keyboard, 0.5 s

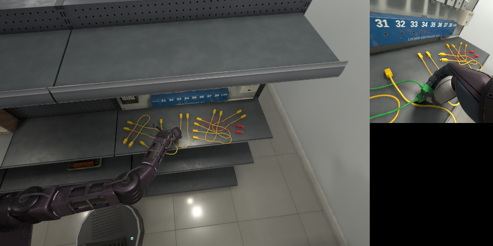R -79 910 457, -31 92 26, 82 12 56, 13, tips 13 23 104, 18 49 105, 3 48 105, -10 44 102, -23 45 92. Base. Camera 2001, -1 87 50, 100 1 0

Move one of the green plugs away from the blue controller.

> d16 f9 s15 k12 e21 l11 x13
